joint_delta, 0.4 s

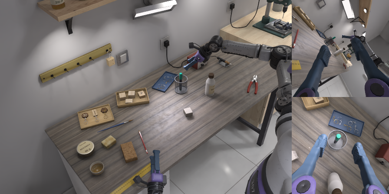R joints 48 93 -49 80 -87 48 -2, 499 -709 212, 65 -13 -75, -20 -98 1, 56. L joints 32 1 -32 67 -58 48 -22, 566 -93 145, 21 -95 24, -31 17 93, 48. Torso joints 143. Camera 355 641 1162, 22 -72 -66, -97 -23 -7

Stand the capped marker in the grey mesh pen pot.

done
